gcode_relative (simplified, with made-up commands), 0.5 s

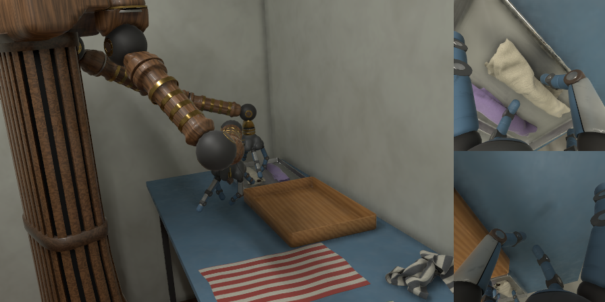R 432 -226 87, 3 24 -97, -13 96 24, 25, tips 0 -22 179, 146 0 157, 0 22 179, -146 0 158. L 814 61 44, 0 0 -100, -90 44 0, 70, tips 0 45 179, 146 0 157, 0 -45 179, -146 0 157. Base. Camera -580 -1548 725, 59 76 -26, 77 -63 -8

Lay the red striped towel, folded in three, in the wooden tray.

T1 G91 G1 X0.0 Y0.0 Z0.0 A0.0 B0.0 C0.0 S25.2
T2 G91 G1 X-2.6 Y1.1 Z27.6 A-0.2 B-0.1 C0.0 S69.8
